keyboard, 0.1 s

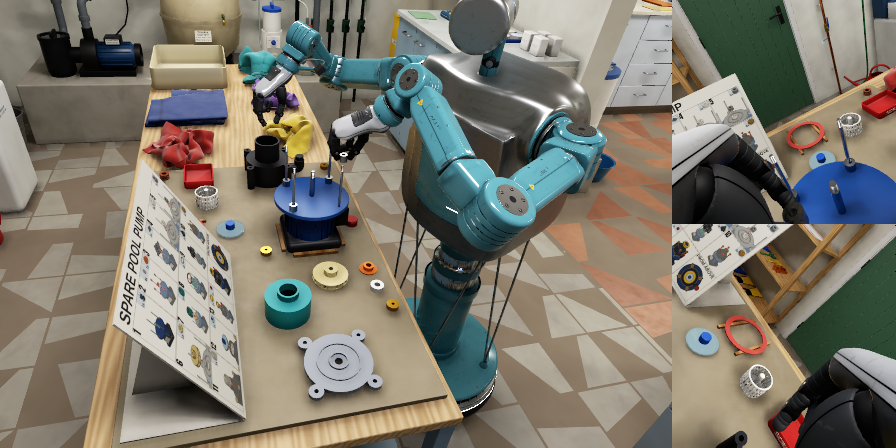R -137 521 1155, 0 100 0, -83 1 -55, 10, tips 15 29 124, 16 65 125, 6 43 74. L 51 468 887, -9 94 33, 97 0 24, 5, tips 16 -33 124, 16 -60 125, 6 -45 64. Base. Camera 735, 4 59 81, 100 -7 0

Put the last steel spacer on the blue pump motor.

R> x1 L> f5 w1 x5
